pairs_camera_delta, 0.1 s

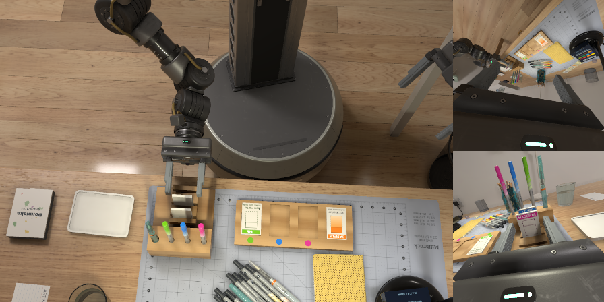R -95 87 1221, -5 92 -40, -100 -4 3, 58. L 365 -81 1011, -50 56 66, 45 82 -35, 110. Camera 1221, -1 -39 -92

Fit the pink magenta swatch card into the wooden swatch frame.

R: position x=-1 y=+8 z=-4 | L: position x=+0 y=+0 z=+0
